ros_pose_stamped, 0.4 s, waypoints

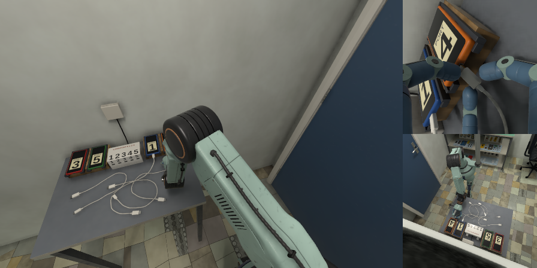R 616 164 36, 90 -7 -43, -43 4 -90, 24, tips 0 -20 133, 18 10 133, -17 10 132. Base. Camera 50 184 713, 68 -23 -70, -32 -95 0
pose: {position: {x: 0.6158, y: 0.1642, z: 0.0362}, orientation: {x: -0.572, y: 0.625, z: -0.390, w: 0.362}}
gripper: {position: 0.0242}
thumb: {thumb_x: 0.0000, thumb_y: -0.0198, thumb_z: 0.1327}
index: {index_x: 0.0177, index_y: 0.0099, index_z: 0.1327}
middle: {middle_x: -0.0174, middle_y: 0.0104, middle_z: 0.1323}
base: {forward: 0.0000, left: 0.0000, turn_left: 0.000}

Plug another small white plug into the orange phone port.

pose: {position: {x: 0.6158, y: 0.1644, z: 0.0357}, orientation: {x: -0.572, y: 0.623, z: -0.392, w: 0.363}}
gripper: {position: 0.0125}
thumb: {thumb_x: 0.0000, thumb_y: -0.0131, thumb_z: 0.1327}
index: {index_x: 0.0110, index_y: 0.0067, index_z: 0.1328}
middle: {middle_x: -0.0122, middle_y: 0.0070, middle_z: 0.1324}
